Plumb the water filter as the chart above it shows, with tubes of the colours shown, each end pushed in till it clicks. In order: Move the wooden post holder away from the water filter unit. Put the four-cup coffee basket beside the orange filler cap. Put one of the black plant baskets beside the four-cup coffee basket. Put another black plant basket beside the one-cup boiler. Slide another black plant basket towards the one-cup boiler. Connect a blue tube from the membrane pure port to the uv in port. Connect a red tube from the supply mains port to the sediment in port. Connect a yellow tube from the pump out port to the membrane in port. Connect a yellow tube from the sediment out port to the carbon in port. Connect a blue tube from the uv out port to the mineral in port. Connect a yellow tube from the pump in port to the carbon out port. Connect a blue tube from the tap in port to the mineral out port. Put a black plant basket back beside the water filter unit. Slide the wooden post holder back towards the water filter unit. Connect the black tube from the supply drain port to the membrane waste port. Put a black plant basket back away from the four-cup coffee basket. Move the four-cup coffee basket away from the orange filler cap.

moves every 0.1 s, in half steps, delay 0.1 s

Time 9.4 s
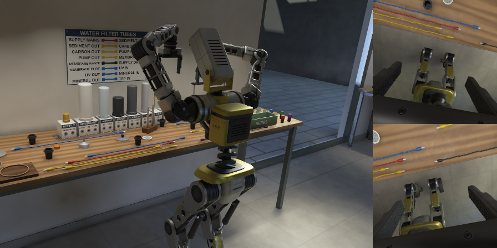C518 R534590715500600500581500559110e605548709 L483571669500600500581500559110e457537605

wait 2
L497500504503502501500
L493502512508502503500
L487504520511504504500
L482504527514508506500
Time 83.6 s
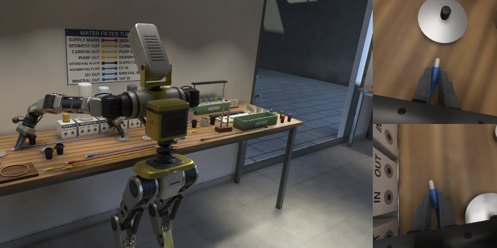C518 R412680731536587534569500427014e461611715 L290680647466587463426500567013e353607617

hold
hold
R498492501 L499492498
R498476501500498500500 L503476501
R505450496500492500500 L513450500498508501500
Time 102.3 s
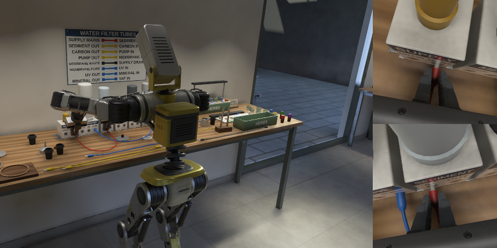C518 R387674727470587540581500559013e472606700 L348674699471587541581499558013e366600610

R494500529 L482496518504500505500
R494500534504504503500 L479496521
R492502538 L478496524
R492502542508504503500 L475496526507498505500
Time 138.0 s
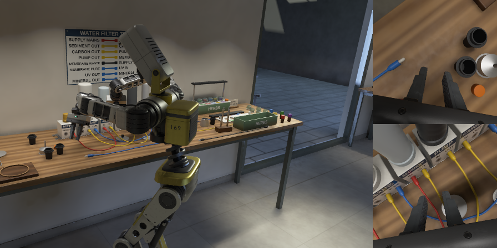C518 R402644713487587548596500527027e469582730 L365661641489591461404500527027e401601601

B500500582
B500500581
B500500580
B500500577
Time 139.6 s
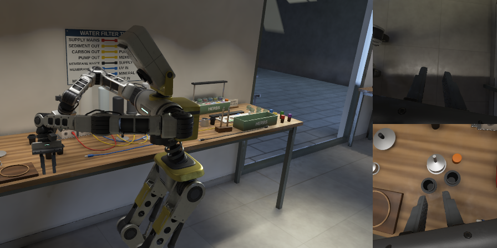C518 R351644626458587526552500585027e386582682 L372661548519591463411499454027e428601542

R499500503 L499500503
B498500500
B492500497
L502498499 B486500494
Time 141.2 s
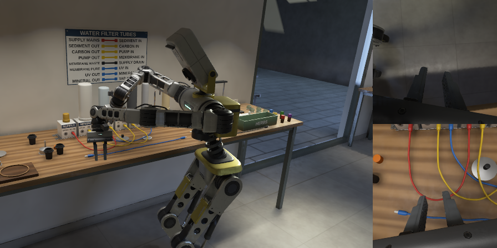C518 R408644671462587532564500577027e446582718 L417661591513591461405500468027e469602574

B430502471
B429502470
B428502470
B428502471
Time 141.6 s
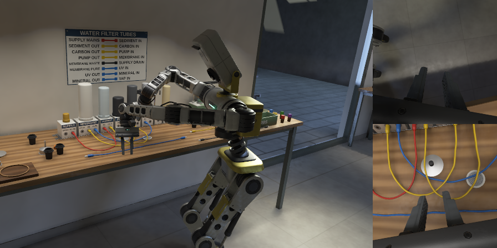C518 R443644692465587535571500571027e485582736 L444661611509591460403500477027e494602590

B429502471
B431502471
B432501472
B434501473
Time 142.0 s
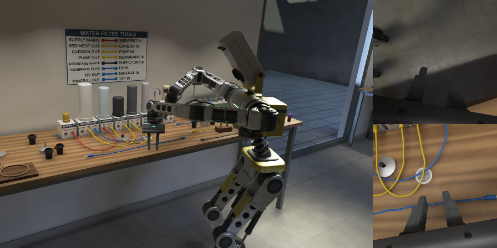C518 R479644709468587538577500564027e525582749 L473661629505591459401500486027e521602603

B437501474
B441502476
R499500498 L499500498 B444502478
B448501479
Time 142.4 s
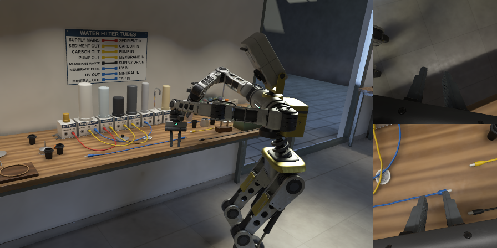C518 R511644722471587540582500558027e561582759 L500661643502591459400500493027e546601614

B453500480
B459500482
R497502499 B464501485
B469501488
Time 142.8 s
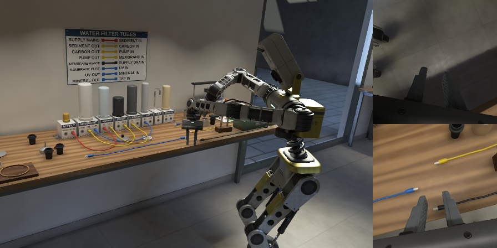C518 R536644730474587542585500553027e589582764 L520661651500591459400499499027e565601620

B475500490
B481500492
B488500495
B494500498
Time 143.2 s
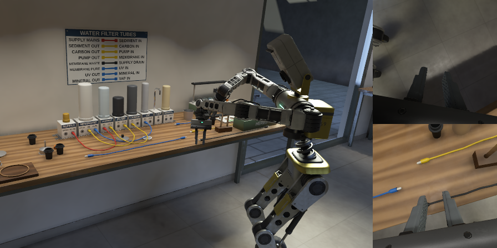C518 R548644733475587543586500550027e604582766 L530661655499591459400499502027e576601622

B500500497
B507500490
B514500480
B521499470
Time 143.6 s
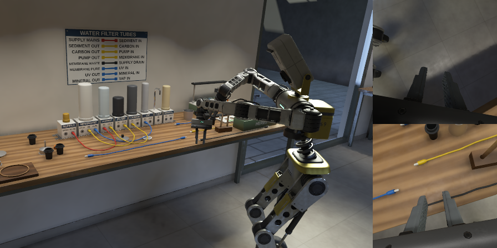C518 R549644736476587543587500549027e607582767 L529661658498591459400499504027e576601624

R501500502 B527499461
B532499452
L501500502 B538498445
B543497438
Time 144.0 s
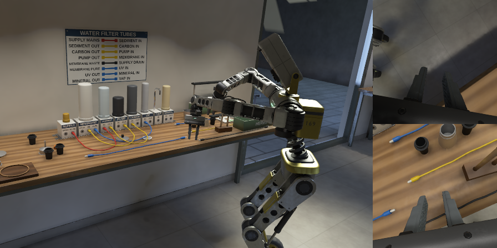C518 R549644750482587546593500537027e609582772 L519661675492591460401500517027e562601634

R499502503 L499502503 B546497432
B549497428
B552497425
B554496422
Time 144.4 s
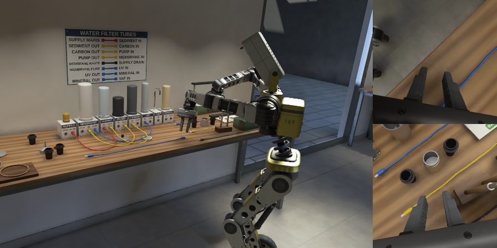C518 R552644773492587549599500516027e616582782 L507661707484591462407500538027e541601656

B554496421
B553496421
B552496423
B551496426
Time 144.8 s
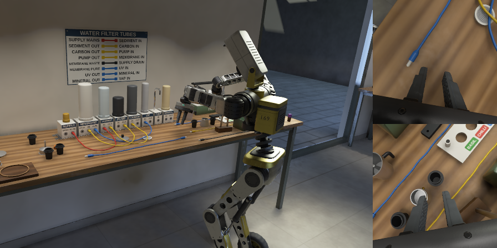C518 R561644798504587549600500492027e625582791 L501661744475591467419500559027e522601687

B548497431
B544497436
B540498442
B535498449
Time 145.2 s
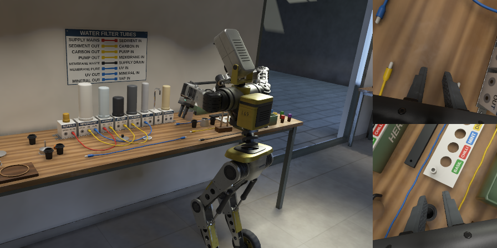C518 R572644816513587548596500474027e635582798 L503661774470591472432500573027e512601718

B529499457
B523499466
R499500498 B517500475
L499500498 B510500485
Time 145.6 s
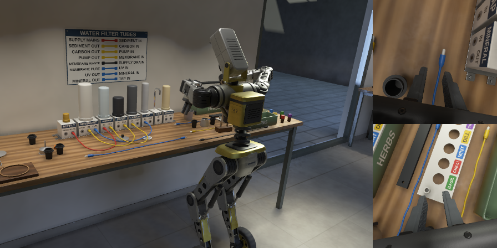C518 R583644828520587545592500460027e642582800 L509661796466591477443500582027e510601738

R497498499 L496500497
hold
L500498500
hold
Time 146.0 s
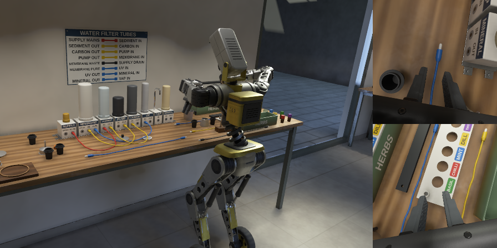C518 R584644828521587545591500458027e643582801 L509661798466591477444500583027e509601742

hold
hold
R496510502
R493522504
R487540504
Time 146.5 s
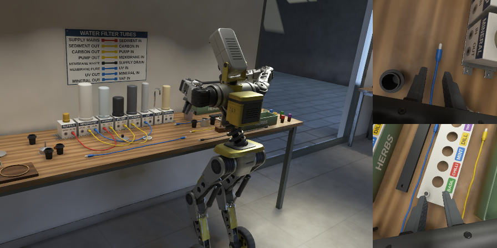C518 R583645829521587545591500458027e643582801 L509661799466591477444500583027e509601742

R483550506
R486542507
R488528503
R496514502
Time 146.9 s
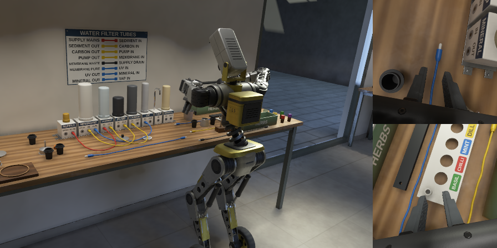C518 R580654830521587545591500458027e638585803 L509661799466591477444500583027e509601742

hold
R500500500
hold
hold
hold
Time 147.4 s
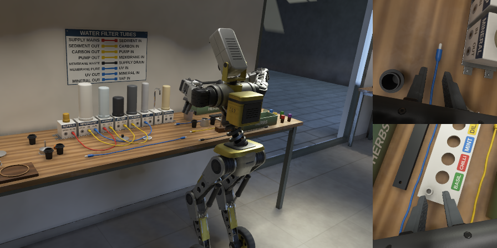C518 R580656830521587545591500458027e637586804 L509661799466591477444500583027e509601742

L495508498
L487518495500498500500
L476534492500496500500
L468548489500496500500
L465554488499496498500
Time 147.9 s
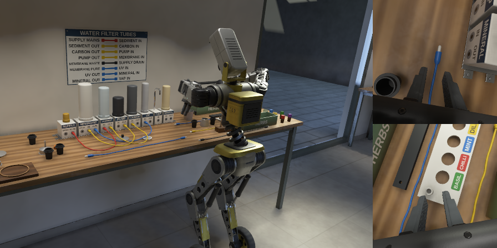C518 R580656830521587545591500458027e637586804 L506665798466591477443500582027e507603742

L469550486
L477542489500498500500
L484536490
L488528493
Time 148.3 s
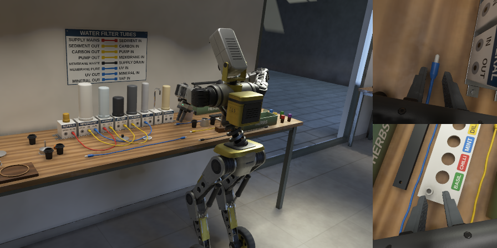C518 R580656830521587545591500458027e637586804 L500676795467591476441500581027e502609740

L493522495
hold
L500502500
hold
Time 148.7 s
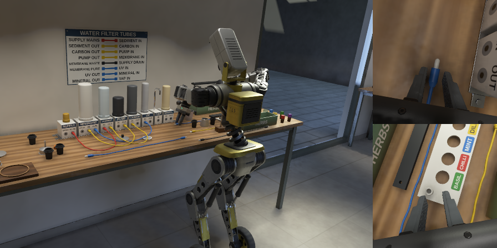C518 R580656830521587545591500458027e637586804 L498680794467591476441500581027e501611739

L500500500500500500473
hold
hold
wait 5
L501500497
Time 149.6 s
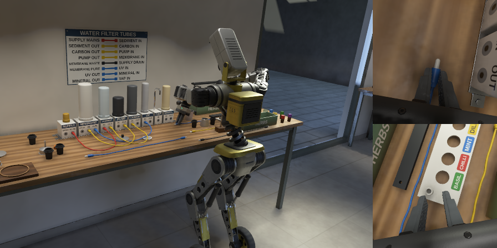C518 R580656830521587545591500458027e637586804 L498680794467591476441500581013e501611739

hold
hold
hold
R500500500502500499505 L501488502
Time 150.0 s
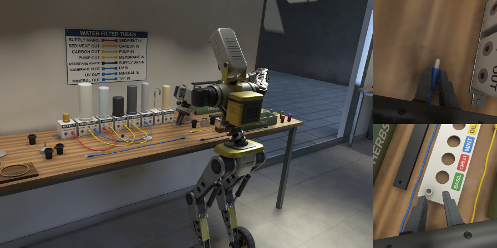C518 R580656830521587545591500458027e637586804 L498680793467591476441500581013e501611739

R497500499 L500474500
R490502498500504500500 L496454491
R476504496500508500500 L488440479
R454506493500512500500 L475430463
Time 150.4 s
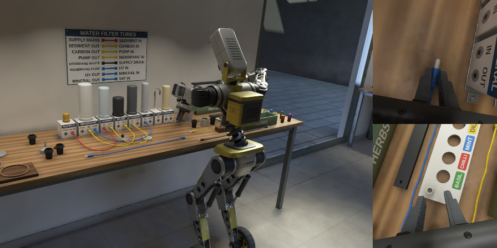C518 R578656830522587545590500456032e635586804 L497673792467591476441500581013e498607738

R435510490500518500500 L465426448
R420512486500522500500 L454430442
R411514486500524500500e391508505 L447438442
R415514486500522500500e398508497 L437450440
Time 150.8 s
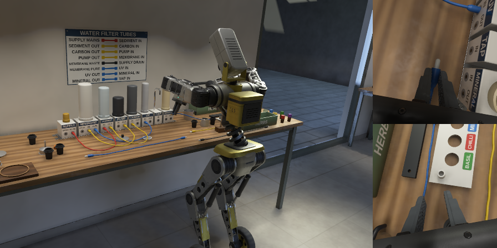C518 R565658828527586542584500446032e618587807 L490659783467591477442499581013e482596730

R427512487501520502500 L426462440
R448508490501514502500 L421476443
R469504495500508500500 L416488448
R486502498500504500500 L413496449
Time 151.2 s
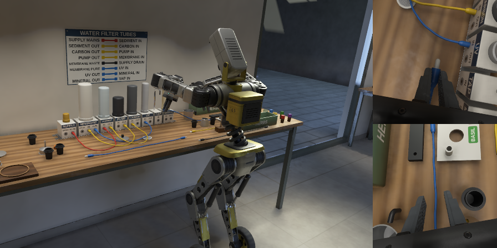C518 R549661825534586537575500433032e599589805 L473650768467591476441500581013e468590716

L411498450
R500500500 L411500450
L414500451
L419500453
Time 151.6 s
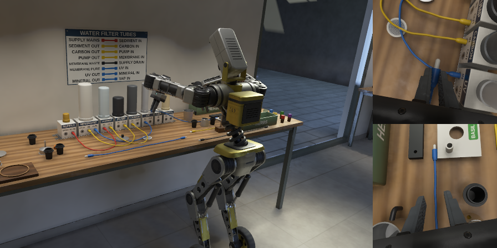C518 R548661825534586537574500433032e597590805 L453650757467591476441500581013e459590702

L429500459
L448500472
L467500483
L485500492
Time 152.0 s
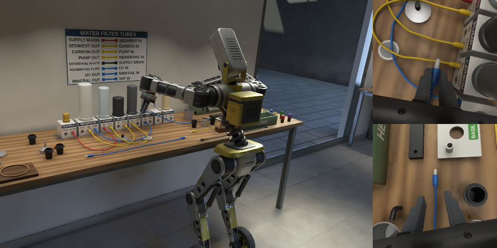C518 R548661825534586537574500433032e597590805 L440650749467591476441500581013e455590691

hold
hold
R502508504
R506520508
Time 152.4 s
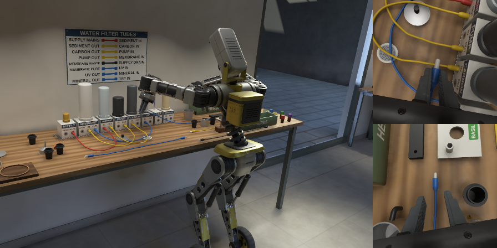C518 R548661825534586537574500433032e597590805 L438650748467591476441500581013e454590690

R513536514
R518550518
R520554519
R518552518
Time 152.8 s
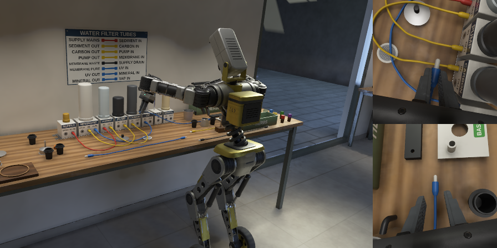C518 R551670828534586537574500433032e598593806 L438650749467591476441500581013e454590690

R514544515
R513534514
R510524511
R506518508
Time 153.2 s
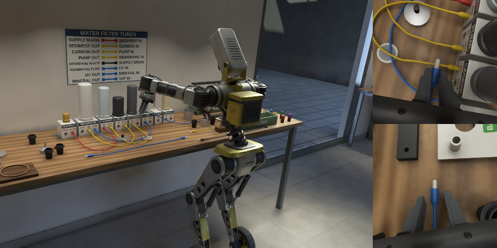C518 R554679831534586537574500433032e600598806 L438650749467591476441500581013e454590690

R504510503
hold
R500502500500500500468
hold
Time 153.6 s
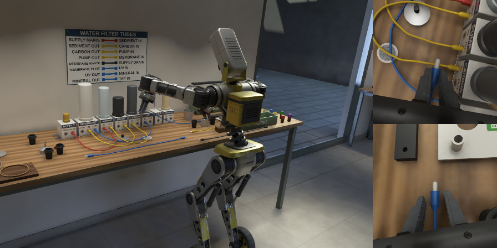C518 R554680832534586537574500433032e600600806 L438650749467591476441500581013e454590690

hold
hold
hold
hold
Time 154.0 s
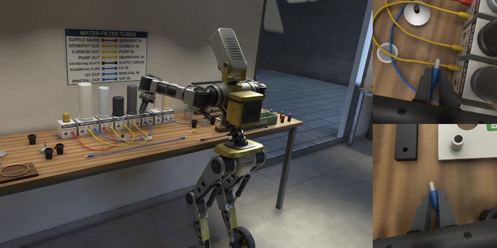C518 R554680832534586537574500433014e600600806 L438650748467591476441500581013e454590690

hold
hold
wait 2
R500500500
R499488498 L500498500
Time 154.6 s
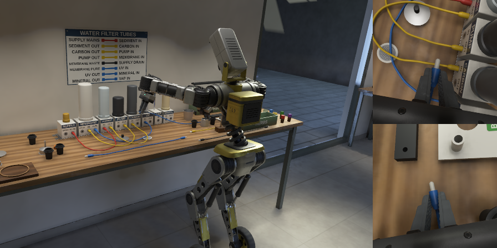C518 R554680832534586537574500433014e600600806 L438650748467591476441500581013e454590690

R498472496 L500494500
R496444495 L500482500
R494420496 L501470502
R496404495 L503454501
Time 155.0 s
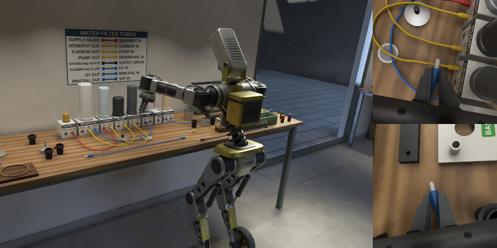C518 R554674832534586537574500433014e601596806 L438648749467591476441500581013e454590690

R497396495500500500500 L503444501
R496394495 L502438499
R496394495e508444489 L502436499e506466499
R495394494 L503436501e512454501
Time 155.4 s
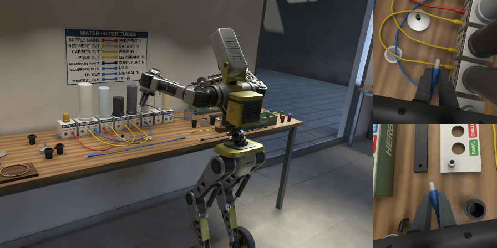C518 R553651831533587537574501433014e604585806 L439637749467591476441500581013e455585690

R492394493500498500500 L505436502e516446501
R484400486500492500500e497444479 L508438503500502500500e520444499
R474404475500488500500e487438473 L512440505500506500500e521448501
R459418462500480500500e477444471 L517450507500510500500e518462500
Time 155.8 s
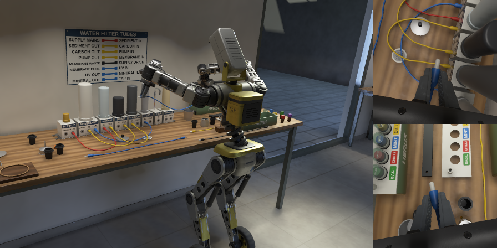C518 R551628828532587538576501435014e605573802 L440623749467591476442500581013e458574690

R447436450500470500500e470446466 L523462511500514500500
R439460443500466500500e467460469 L526476512500516500500
R437480440500464500500e464478477 L529488513500516500500
R435496441500464500500e464490482 L529498515500518500500
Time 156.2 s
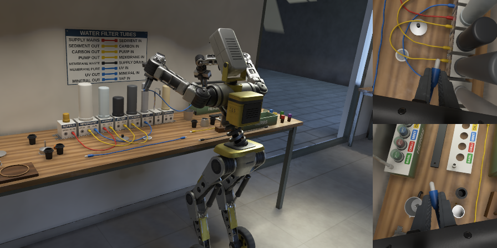C518 R540614818524587544587501451014e599562795 L445614751464591479450500587013e461568690

R436502442500464500500 L529506515502520499500
R438506441500464500500 L529516513502524499500
R440512442498464501500 L526524512499528498500
R443518448498466501500 L524536513499532498500
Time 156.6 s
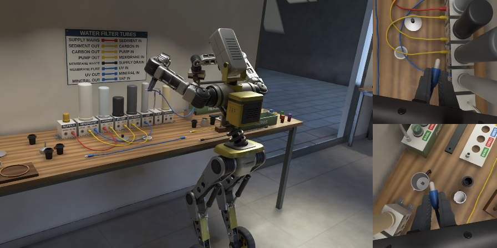C518 R526614805511586549597500477014e591560791 L451615754461591486464499593013e461568691

R448522454500468500500 L521548512500534500500
R458524460500472500500 L518556509500536500500
R466526468501476502500 L513560509502536499500
R472528474499480503500 L513562509502536499500
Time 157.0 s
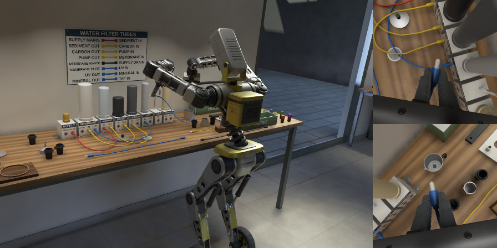C518 R515618794499586550600500502014e584562789 L456625757459591496490500599013e459571689

R474528475500482500500 L513564509500536500500
R474528475500482500500 L513564509500536500500
R475528477500482500500 L511564508500536500500
R475530477500480500500 L511564508500536500500
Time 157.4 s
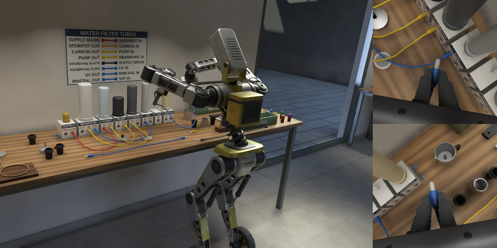C518 R509624788491586550599501517014e580565788 L459639759460591508518500598013e456578688

R475530477500480500500 L512564507500536500500
R475528477498482501500 L512564507502536499500
R473528477498482501500 L512564510500536500500
R473532486500480500500 L507560514500536500500
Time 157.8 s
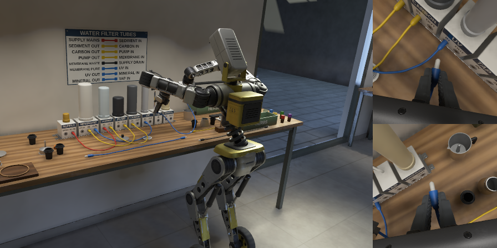C518 R503631783484586548595501531014e576568788 L461653760463591519544499590013e454585686

R472536498500478500500 L501556520500536500500
R472538511500476500500 L489552528500536500500
R471540523500474500500 L483548533500536500500
R474538528501476502500 L481542534502530499500
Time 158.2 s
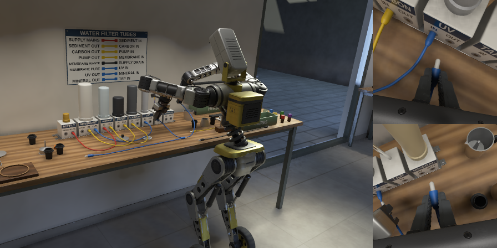C518 R497638782477587544589500546014e573573788 L461666765470591528567500574013e453591687

R476532528501482502500 L482532531502524499500
R479522526500488500500 L482520527500516500500
R484512521 L485512523500508500500
R493506512 L491506513
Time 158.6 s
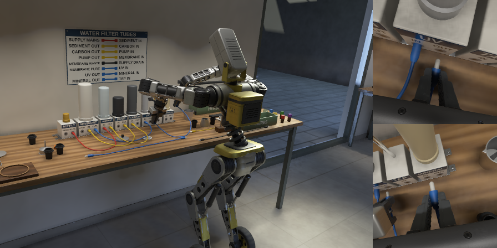C518 R492645788470586541581500559014e573579791 L457673772476591533580499560013e453595689

hold
hold
hold
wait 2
L497500504
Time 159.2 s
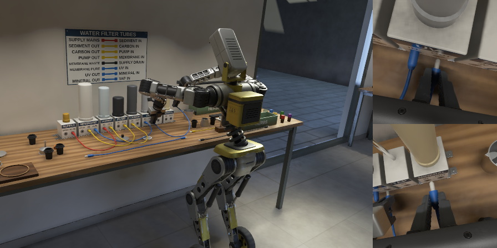C518 R491646790470586541581500559014e573580791 L456674773476591534581499559013e454596690

L495500507
L495500509498500501500
L495500507
L493498508501500502500
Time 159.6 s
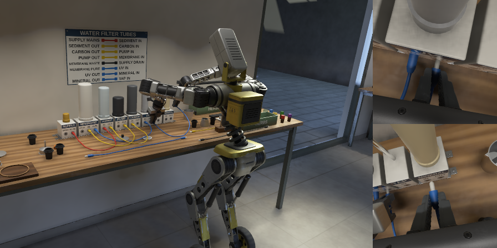C518 R491646790470586541581500559014e573580791 L455674775476591533581500559013e454596692

L491498509
L488496512504500503500
R498500501 L486496513
L485494514
